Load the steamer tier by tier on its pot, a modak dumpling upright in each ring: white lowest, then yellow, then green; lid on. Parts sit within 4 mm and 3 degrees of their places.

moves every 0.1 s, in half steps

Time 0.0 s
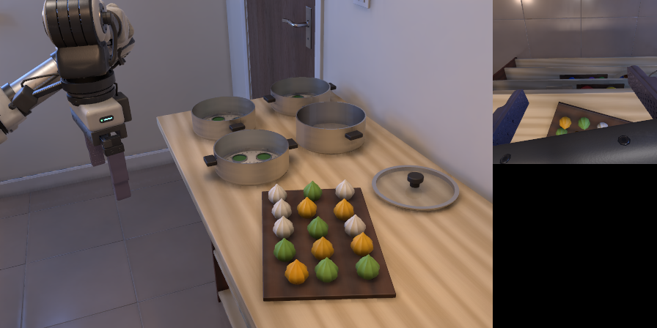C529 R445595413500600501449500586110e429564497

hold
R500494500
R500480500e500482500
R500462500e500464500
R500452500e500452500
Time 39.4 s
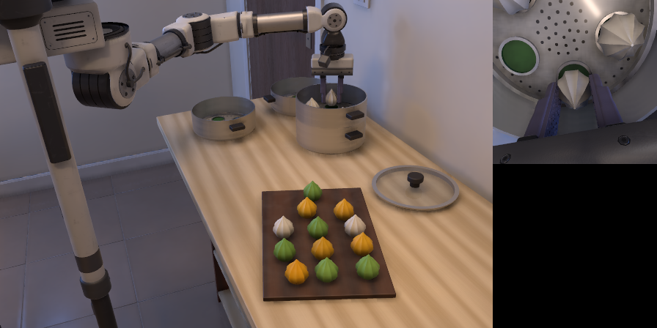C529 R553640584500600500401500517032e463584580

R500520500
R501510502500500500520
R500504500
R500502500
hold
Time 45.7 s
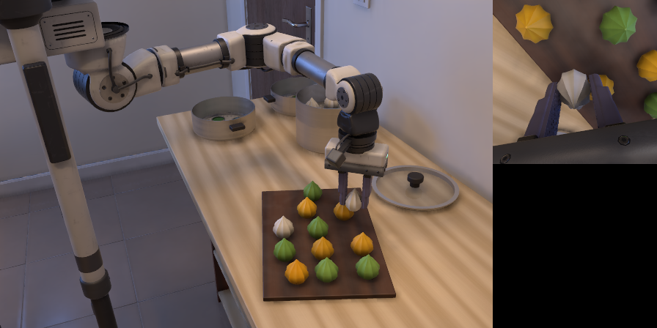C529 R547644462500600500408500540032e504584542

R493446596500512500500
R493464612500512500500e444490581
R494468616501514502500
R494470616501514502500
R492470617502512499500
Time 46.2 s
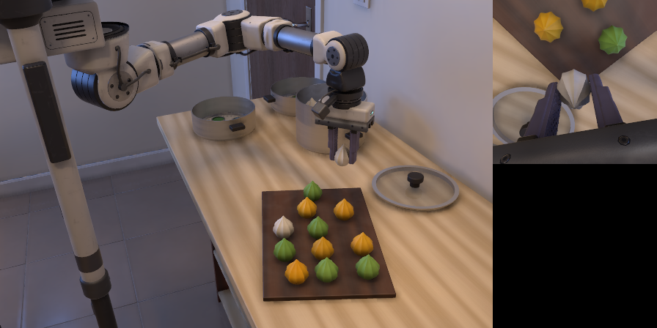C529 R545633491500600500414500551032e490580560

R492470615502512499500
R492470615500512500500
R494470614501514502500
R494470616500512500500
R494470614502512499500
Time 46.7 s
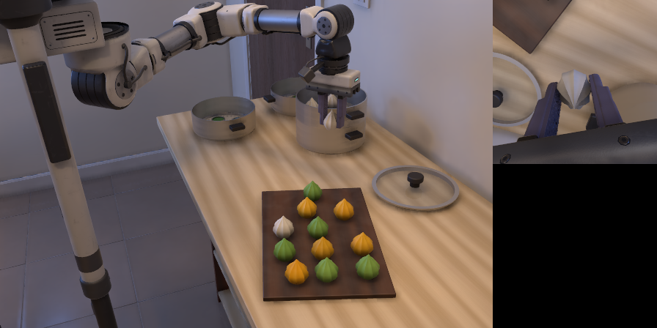C529 R543625520500600499420501560032e474577574

R492472617502512499500
R492476617500514500500
R492484617500514500500e451504525
R493492619500512500500e454508522
R494500614502512499500e459510518
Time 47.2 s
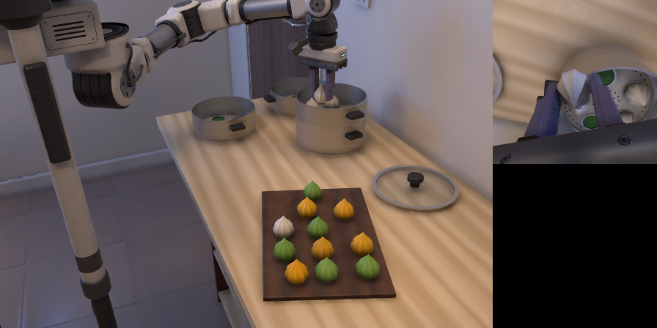C529 R541621550500600499427501568032e459577582

R496512593502510499500
R496522564502508499500
R499518532
R500508513
hold
hold
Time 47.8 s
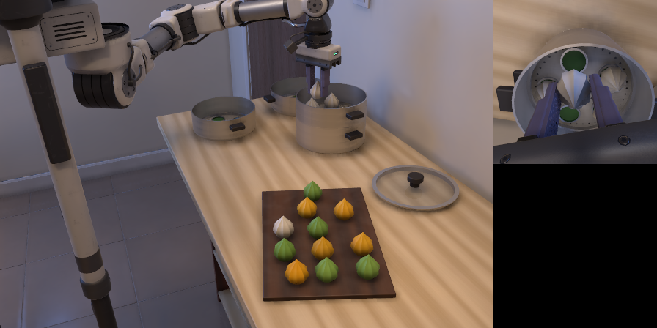C529 R541624561500600500430500572032e454579584

hold
R501528498
R501556498
R502576499
R502570501
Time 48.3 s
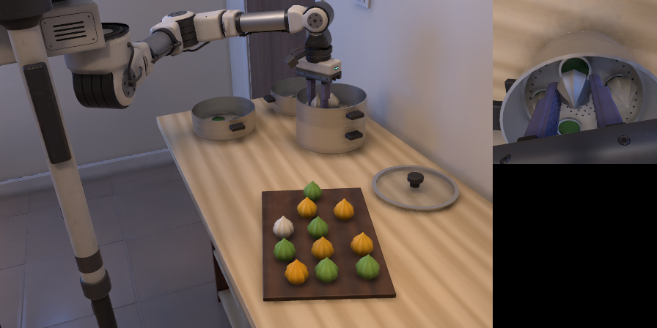C529 R541635561500600500430500572032e454583584

R500556500
R500538500
R500522500
R500512500500500500520
hold
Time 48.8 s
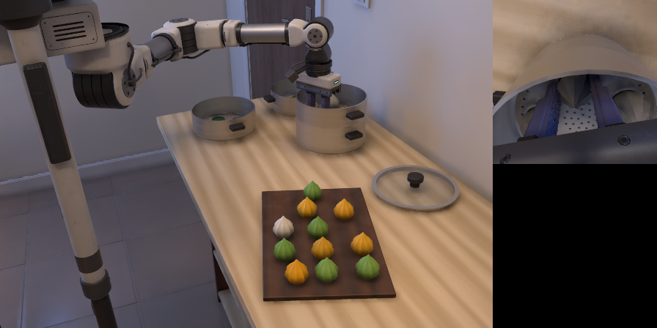C529 R541642561500600500430500572032e454588584

hold
hold
hold
hold
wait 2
R500476500
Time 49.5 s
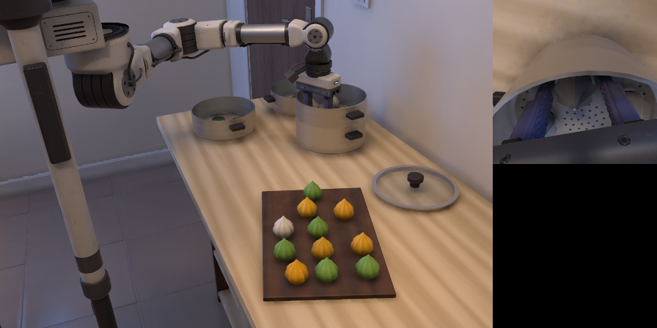C529 R541643561500600500430500572052e454588584

R500450500
R499420496500498500500
R497410488500494500500
R491426463500484500500
R480456433501476502500
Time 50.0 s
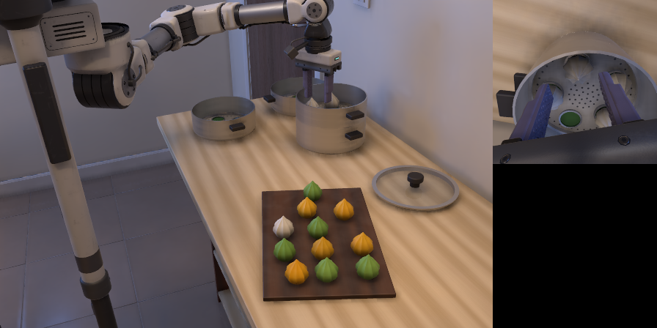C529 R541627559501600500428500570052e454579584

R473484406499468502500
R470498396498466501500e512502497
R468512391498464501500
R468520391500464500500
R468526389501464502500
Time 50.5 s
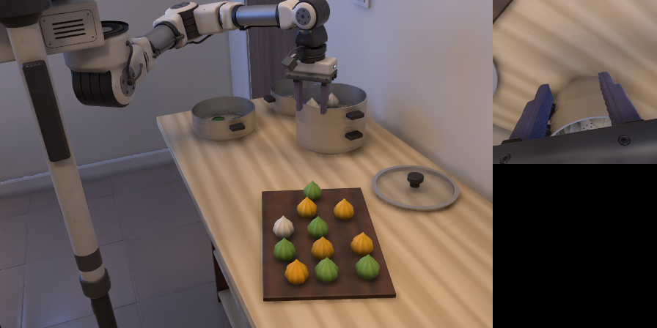C529 R534625535500600500412500547052e458578582

R468526391498462501500
R468528391498462501500
R469528392498464501500
R468526391498464501500
R468526391498464501500
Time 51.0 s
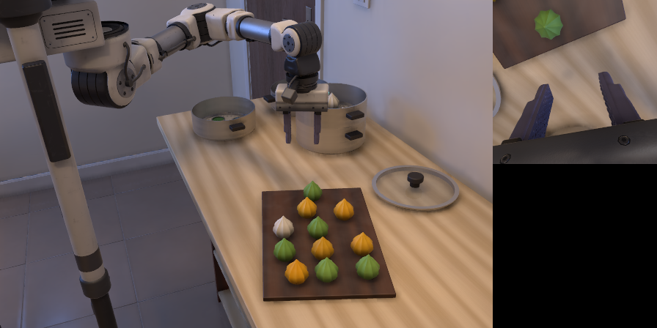C529 R525632505500600500401500514052e470578577

R468526391500462500500
R469526392500462500500
R469526392498464501500
R469528392498464501500
R469528392498464501500
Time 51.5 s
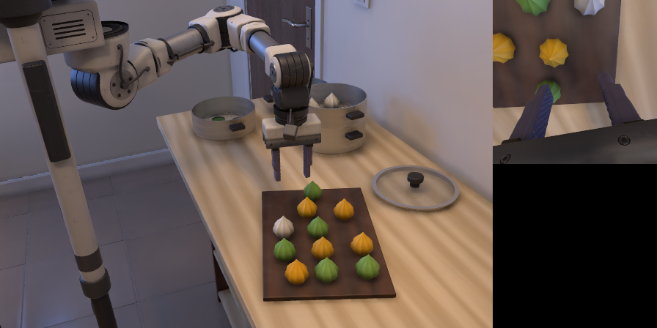C529 R517639478500600500402500483052e487578564

R470528396500464500500
R475528416500470500500
R482526439500478500500
R491516469498488501500
R497506488
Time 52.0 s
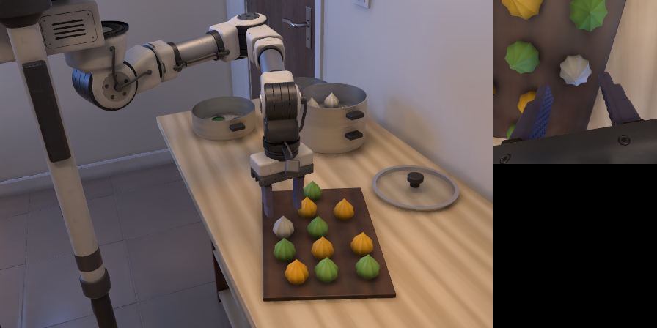C529 R511645460500600500408500461052e499580549

hold
R500500500500500500500
hold
R501512502
R501532502
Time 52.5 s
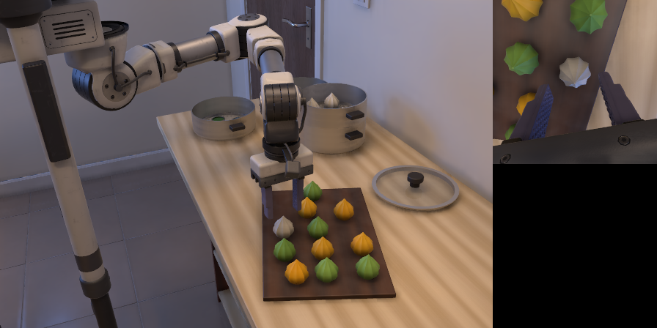C529 R511645459500600500408500461052e499580549

R499548502e501532502
R501550502
R501542502
R500532500
R500518500
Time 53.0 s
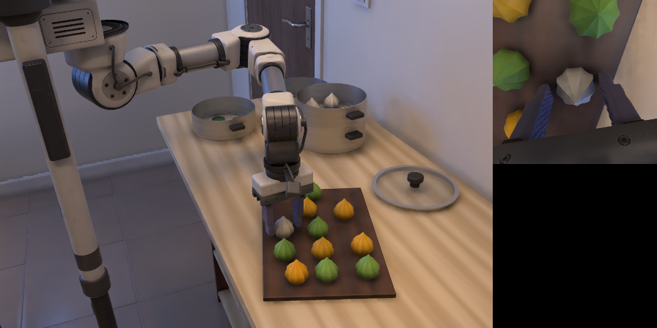C529 R511656460500600500408500461052e500586549

R500508500
hold
hold
R500498500500500500478
hold
hold
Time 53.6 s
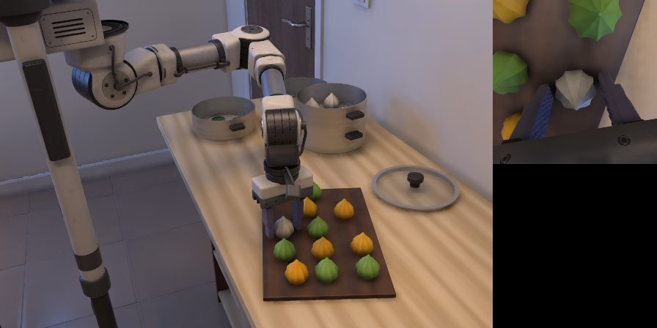C529 R511657460500600500408500461052e500587549

hold
hold
hold
hold
hold
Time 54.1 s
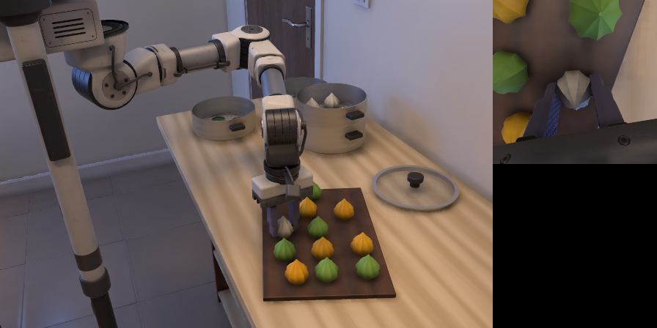C529 R511657460500600500408500461033e500587549

hold
hold
R500478500
R502454506500498500500
R511428524500488500500
R522420548500476500500
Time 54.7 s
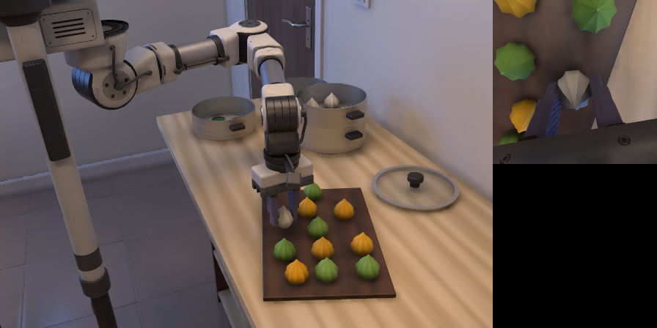C529 R512649462500600500409500458032e498583551

R535428571500468500500
R542446588500466500500
R545462597500466500500
R548468601500468500500
R548472601500468500500
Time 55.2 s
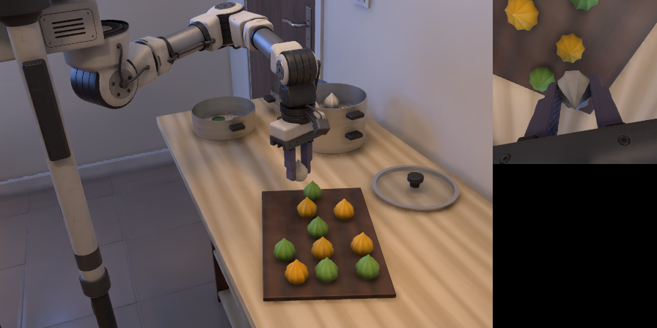C529 R521637480500600500423500436032e485575565

R549472602500468500500e446492543
R549472602500468500500e452494535
R549470602502468499500e456490529
R548470601502468499500e463488523
R546470601500468500500
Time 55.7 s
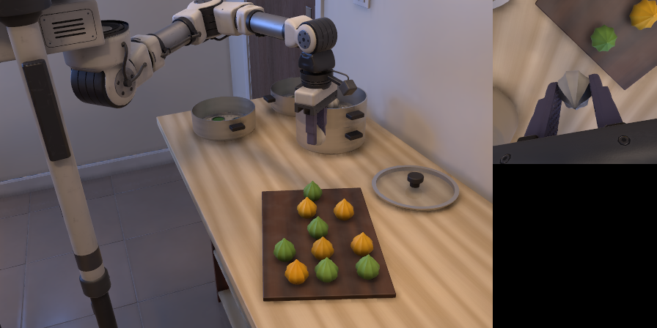C529 R534629508500600500446500416032e473573574

R548472601500468500500
R549472602502468499500
R549474602502466499500
R549476602500466500500
R549482602500468500500
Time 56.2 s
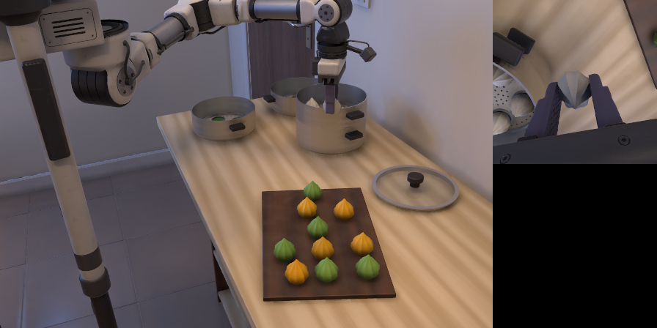C529 R546622534500600499472499404032e467570577

R549490604502468499500
R549498604502468499500
R549500604502468499500
R549502604502468499500
R548504599502468499500
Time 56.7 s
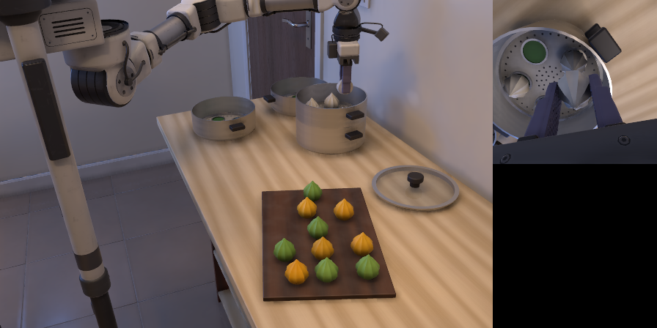C529 R557621557499600500497500400032e470570575

R538514579501474498500
R526522553501482498500
R514520527500490500500
R505508509500496500500
hold
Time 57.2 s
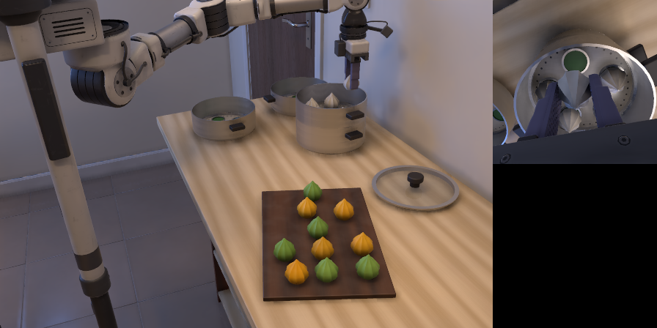C529 R565624572499600499514499401032e475572573

R500498500
hold
hold
R499528498
R499556498
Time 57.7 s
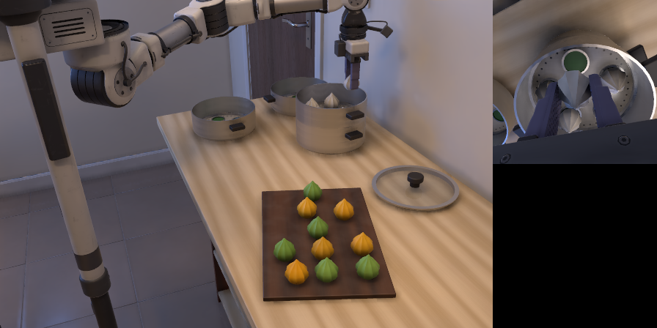C529 R565625572500600500514500401032e474573573

R500576500
R500572500
R500558500
R500538500
R500522500
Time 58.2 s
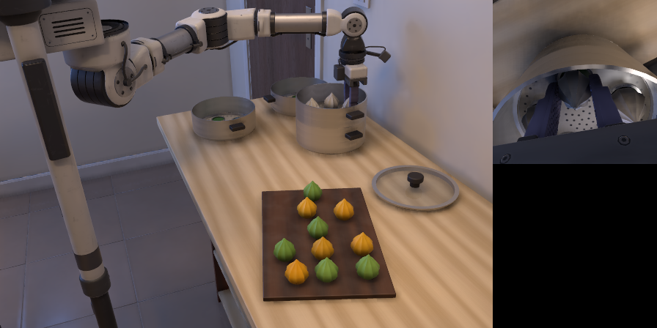C529 R565641572500600500514500401032e474581574

R500512500500500500520
hold
hold
hold
hold
